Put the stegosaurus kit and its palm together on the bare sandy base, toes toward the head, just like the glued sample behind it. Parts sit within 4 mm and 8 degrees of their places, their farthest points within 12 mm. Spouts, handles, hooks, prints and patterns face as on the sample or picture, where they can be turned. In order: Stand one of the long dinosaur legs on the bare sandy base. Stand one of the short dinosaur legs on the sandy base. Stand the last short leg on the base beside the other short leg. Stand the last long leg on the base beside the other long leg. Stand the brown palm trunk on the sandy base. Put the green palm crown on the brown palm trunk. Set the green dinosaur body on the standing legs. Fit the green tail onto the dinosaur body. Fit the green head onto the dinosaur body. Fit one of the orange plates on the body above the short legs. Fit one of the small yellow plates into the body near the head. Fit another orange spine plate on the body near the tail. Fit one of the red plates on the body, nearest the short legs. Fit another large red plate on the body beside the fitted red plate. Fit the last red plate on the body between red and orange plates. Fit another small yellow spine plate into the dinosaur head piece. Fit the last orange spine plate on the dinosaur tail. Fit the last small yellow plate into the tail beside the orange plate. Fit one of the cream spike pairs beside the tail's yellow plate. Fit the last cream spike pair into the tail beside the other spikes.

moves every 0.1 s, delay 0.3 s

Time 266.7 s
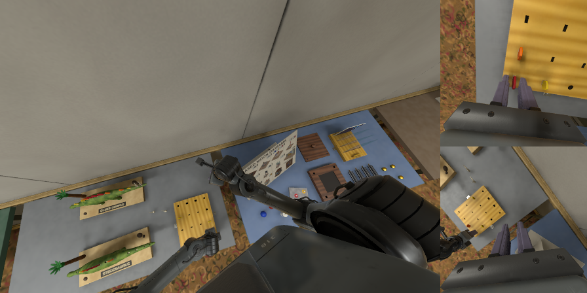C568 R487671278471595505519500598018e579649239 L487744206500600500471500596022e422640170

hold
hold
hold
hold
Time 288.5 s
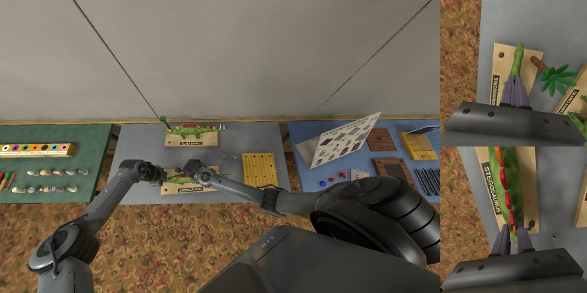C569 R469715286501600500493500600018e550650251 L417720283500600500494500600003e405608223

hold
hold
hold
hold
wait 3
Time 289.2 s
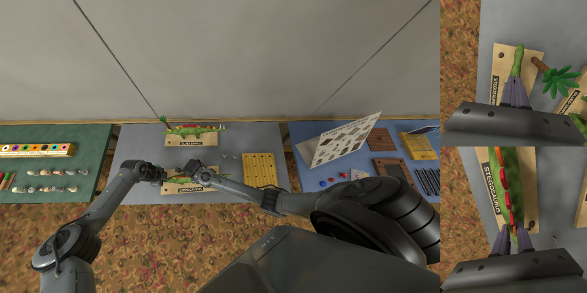C569 R469716286500600500493500600018e550650251 L417720283500600500493500600003e406608224

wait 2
R500503502500500501500 L499501502500501500500
R500505503 L498502504500502499500
R501505503 L498501504
R500504503
R500504502
R500505502
R501505502500501500500
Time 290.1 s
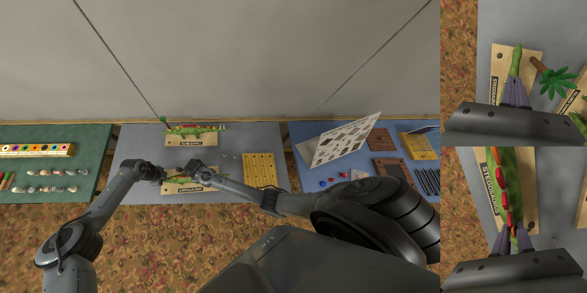C569 R469717287500600500493500600018e550650250 L416721284501600500495500600003e407608225

hold
hold
hold
hold
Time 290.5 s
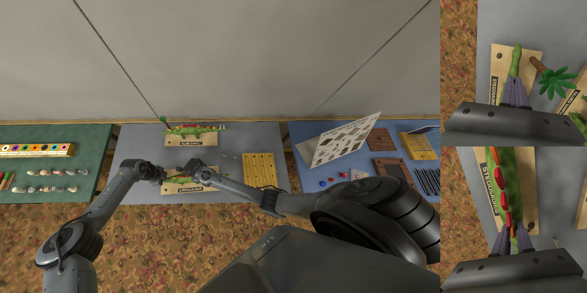C569 R469717288499600499493501600019e550650250 L416721284501600500495500600003e407608225

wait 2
L500500500
L500501500500499499500
L500502500
L500503500500500500500
L501504500
L500504499
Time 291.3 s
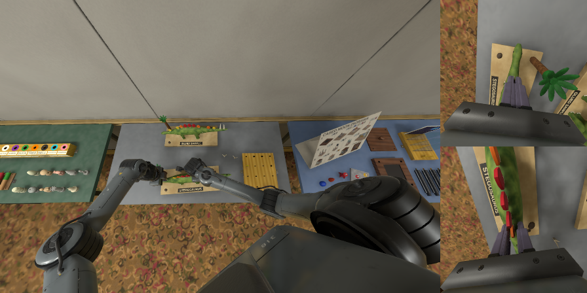C569 R469717288499600499493501600019e550650250 L416721284502600500494500600003e407608225

L500505499
L500505498
hold
hold
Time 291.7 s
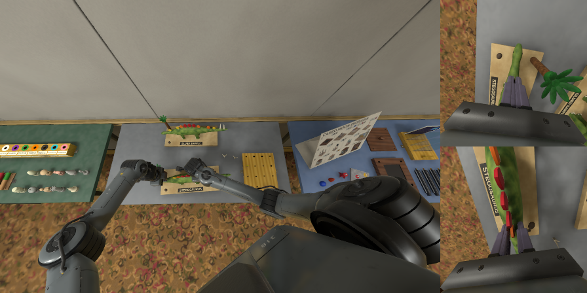C569 R469717288499600499493501600019e550650250 L416723284502600500495500600003e408609225

hold
L500503499
L500505499
L501506499
L501505498
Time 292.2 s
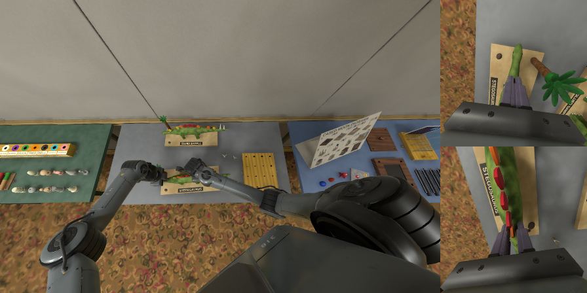C569 R469717288499600499493501600019e550650250 L416724284502600500495500600003e408610225

L501506498
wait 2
R501504501 L501504498
R500502501 L501503499500500500514
R500501500500500500500 L501501500
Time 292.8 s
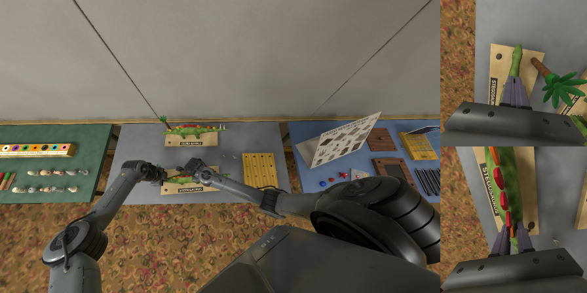C569 R469717288499600499493501600019e550650250 L416724284502600500495500600003e409610225

R500499500 L501500500
R500494500 L500500501
R500489500 L500499501
R500481501 L500496501
R501475501501500500505 L500492500
R503475500501498500500 L500486500
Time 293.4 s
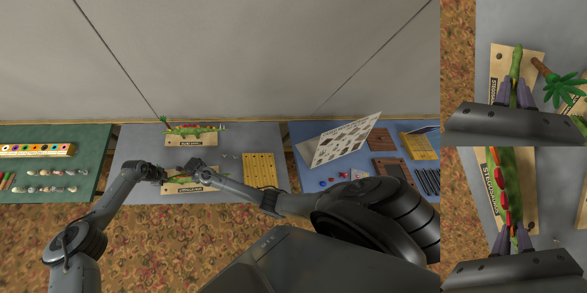C569 R469715287499600499493501600018e550649249 L417723284502600500495500600017e409609225

R507480499500494500500 L500483500
R513489498500489500500 L500483500500500501500
R517497498500486499500 L501485501
R521504498500483499500 L503489501
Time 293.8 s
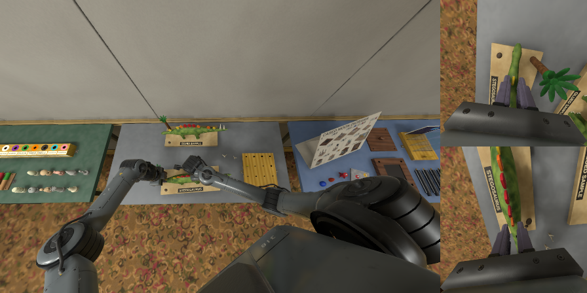C569 R469706288499600500492500600018e552650251 L416721284502600500495500600017e407608224

R522506498500481500500 L503492501500499501500
R522507497500481500500 L503494501
R522508498500481500500 L502494501
R522507498500481500500 L501493501
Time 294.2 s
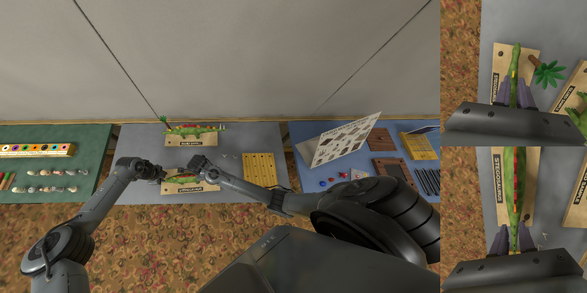C569 R476704287499600500472500596023e559651250 L417714284501600500495500600017e404605223

R523507497500482500500 L501492500
R523507498500482500500 L501492500
R522507498500481500500 L500492500
R522507498500481500500 L500491500
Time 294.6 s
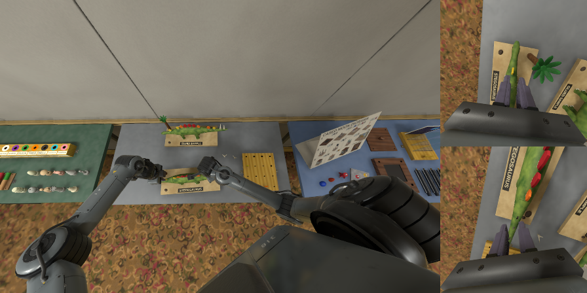C569 R486707286499600500445500583023e567652245 L418711285500600500494500600017e403604223

R522507497500481500500 L500491500
R522507497500481500500 L500491500
R523507498500481499500 L500492500
R523507498500481500500 L500493500
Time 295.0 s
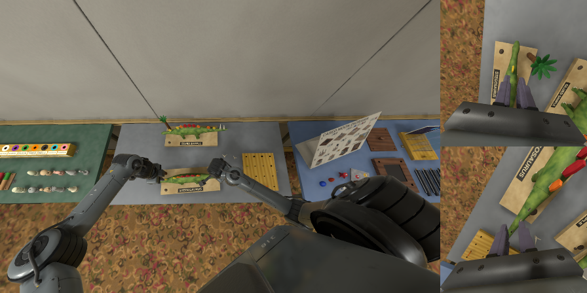C569 R496710285499600500423500564023e574651239 L418707285500600500494500600017e401602222

R522507498500482500500 L500495500
R522507496500482500500 L500497500
R522506497501481500500 L500498500
R523507498500481500500
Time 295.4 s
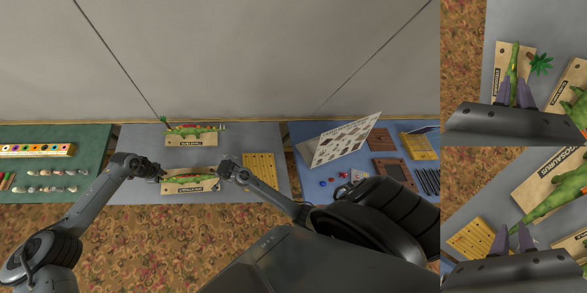C569 R506713284499600500408500539023e581650233 L418703285500600500494500600017e400601222

R523507498500481500500
R522507497500481500500e511496495
R523507497500481499500
R523507498500482500500 L500500501
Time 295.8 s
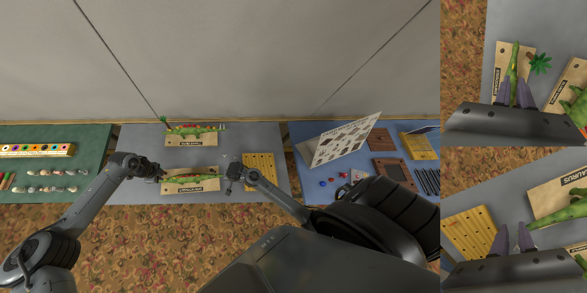C569 R516716283500600500401500511023e587647229 L418702285500600500494500600017e399600222

R523507497500482500500
R523507497500481500500
R522507498500481500500
R522507497500481500500
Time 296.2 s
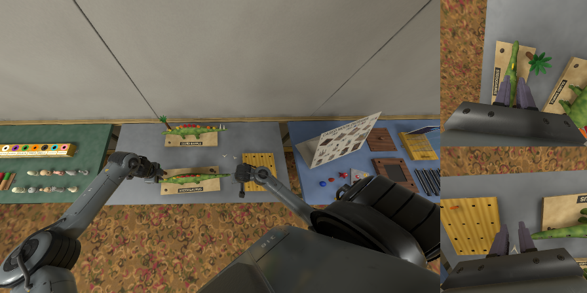C569 R526719281499600500402499482023e592645226 L418702285500600500494500600017e400600222

R523507497500481500500
R523507498500482500500
R523507498500482500500
R523507497500481500500e527487520
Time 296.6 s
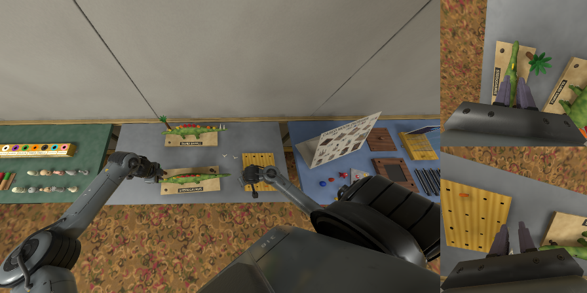C569 R536722280500600500411500454023e601642228 L418702285500600500494500600017e400600222

R523507497500481500500e527486523
R522507498500481500500
R522507497500481500500
R523507497500481500500
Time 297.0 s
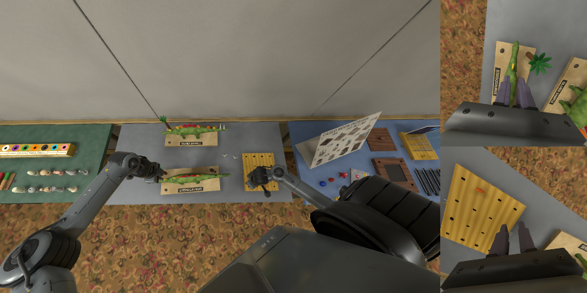C569 R547725279500600500428500430023e612637234 L418702285500600500494500600017e400600222

R523507497500481500500
R523507497500481500500
R522506497500482500500
R522506498500482500500
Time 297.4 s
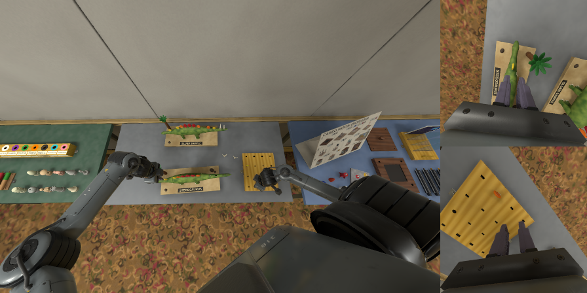C569 R557727277500600500452500412023e624628242 L418701284500600500494500600017e400599221

R521507498500483500500
R518508498500485500500
R514508498500488500500
R509508499500492500500
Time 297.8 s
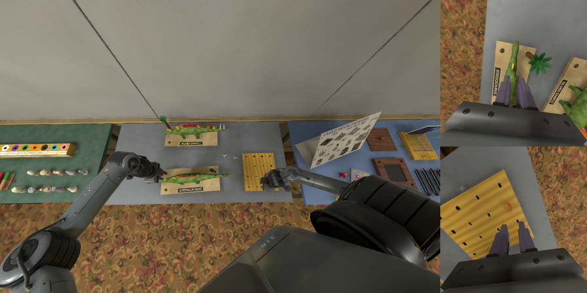C569 R567729275500600500479500402023e631620250 L418701284500600500494500600017e400599221

R505508499500496500500
R502508500500498500500
R500507500
R499505500
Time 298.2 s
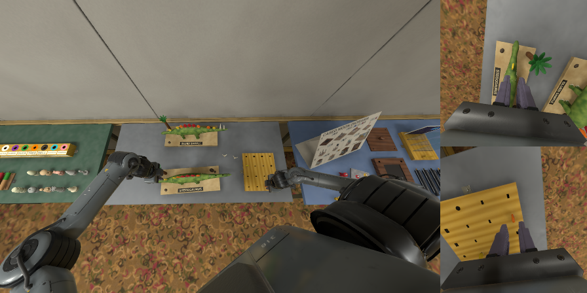C569 R573733274500600500497500400023e634617254 L418701284500600500494500600017e400599221

R500503500
hold
hold
R500500500
